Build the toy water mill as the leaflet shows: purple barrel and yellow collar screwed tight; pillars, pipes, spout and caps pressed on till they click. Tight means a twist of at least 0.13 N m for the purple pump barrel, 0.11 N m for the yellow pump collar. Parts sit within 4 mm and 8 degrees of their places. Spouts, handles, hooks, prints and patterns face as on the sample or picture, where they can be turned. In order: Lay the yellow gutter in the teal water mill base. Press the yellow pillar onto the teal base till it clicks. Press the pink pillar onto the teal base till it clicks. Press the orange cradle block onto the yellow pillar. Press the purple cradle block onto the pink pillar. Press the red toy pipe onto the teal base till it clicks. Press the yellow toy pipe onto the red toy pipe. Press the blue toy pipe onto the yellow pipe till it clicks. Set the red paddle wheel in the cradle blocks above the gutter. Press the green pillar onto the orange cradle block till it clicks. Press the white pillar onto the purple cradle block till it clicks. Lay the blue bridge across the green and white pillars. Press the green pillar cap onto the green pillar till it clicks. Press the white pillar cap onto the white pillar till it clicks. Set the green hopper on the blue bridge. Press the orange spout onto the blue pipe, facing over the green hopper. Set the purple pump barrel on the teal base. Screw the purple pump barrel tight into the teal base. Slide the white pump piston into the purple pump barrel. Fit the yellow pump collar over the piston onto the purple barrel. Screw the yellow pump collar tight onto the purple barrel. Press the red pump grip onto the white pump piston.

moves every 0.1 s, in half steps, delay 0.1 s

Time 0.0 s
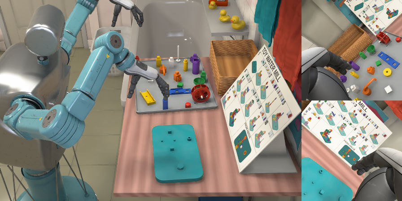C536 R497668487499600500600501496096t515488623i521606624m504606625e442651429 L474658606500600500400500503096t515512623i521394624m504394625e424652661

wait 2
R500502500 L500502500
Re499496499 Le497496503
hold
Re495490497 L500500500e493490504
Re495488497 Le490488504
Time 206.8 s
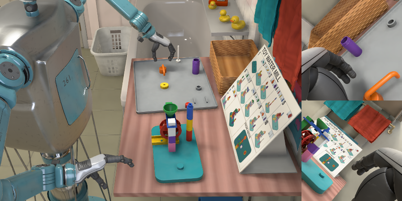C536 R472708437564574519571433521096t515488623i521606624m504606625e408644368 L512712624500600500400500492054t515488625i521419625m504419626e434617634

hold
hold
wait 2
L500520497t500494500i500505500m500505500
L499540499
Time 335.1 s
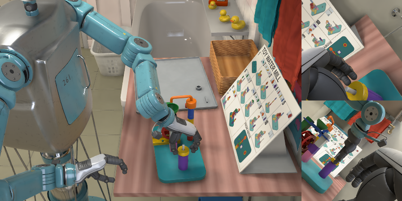C536 R472708437564574519571433521036t515521625i521572625m505573626e406644368 L526707461500600499407500462044t515483624i521424625m504424625e485651523

L499500501503478500500
hold
hold
Lt500498500i500501500m500501500
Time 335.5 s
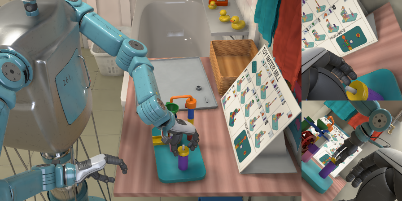C536 R472708437564574519571433521036t515521625i521572625m505573626e406644368 L526707462500600500412500453044t515483624i521424625m504424625e484649520

L500500500500502500500t500494500i500505500m500505500
hold
L501500501500504500500t500495500i500505500m500505500
L500502500500516500500t500501500i500505500m500505500
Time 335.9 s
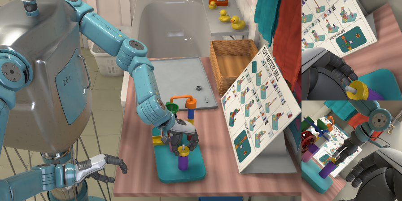C536 R472708437564574519571433521036t515521625i521572625m505573626e406644368 L526707461500600500411500455035t515479625i521429625m504429625e484649520

L500504500500532500500i500505500m500505500
L500504500500564500500i500505500m500499500
L500504500500594500500t500492499i500502500m500500499e545496592
L497502500501610501500t500485497i500505498m500502499
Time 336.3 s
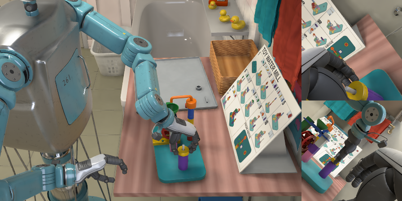C536 R472708437564574519571433521036t515521625i521572625m505573626e406644368 L526707461500600500401500487035t516481625i521432626m504430625e488650528

L497502503501612501500t501481496i499508498m500505499
L500502503499612501500i499509497m500505499e529480584
L500502503499610501500i499510497m500506498
L500502503500596503500e518464538
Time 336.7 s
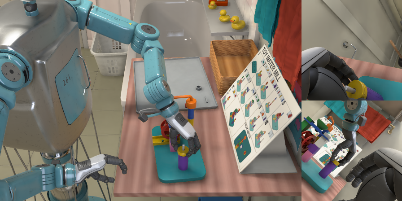C536 R472708437564574519571433521036t515521625i521572625m505573626e406644368 L525707461500600501422500563031t516477624i521431625m504431625e495647547

L500500503500582503500t500485497
L503500503499574501500
L503500503500572500500
L504500502500572500500
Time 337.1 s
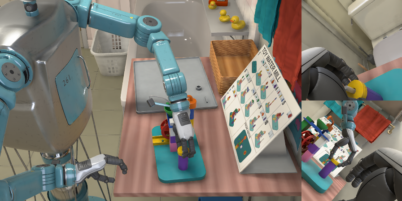C536 R472708437564574519571433521036t515521625i521572625m505573626e406644368 L525707462500600501477499597031t516477624i521431625m504431625e498642551

L504500502500570500500
L503500500499548501500
L501500501499522501500t498485497
hold
